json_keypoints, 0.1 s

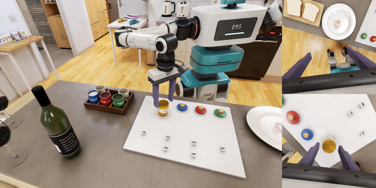R 355 -410 1002, 0 0 -100, 34 -94 0, 67. L 421 131 1235, 0 0 -100, 0 -100 0, 128. Base. Camera 866 -566 1445, -79 9 -60, 14 99 -5
{"right": {"points": [355.7, -410.7, 1122.1, 340.3, -369.3, 1002.2, 370.5, -451.4, 1001.9]}, "left": {"points": [420.6, 131.2, 1355.3, 420.7, 57.2, 1235.3, 420.7, 205.2, 1235.3]}, "base": [0.0, 0.0, 0.000]}

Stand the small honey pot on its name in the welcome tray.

{"right": {"points": [355.3, -410.7, 1104.8, 340.2, -369.4, 984.9, 370.5, -451.5, 984.7]}}
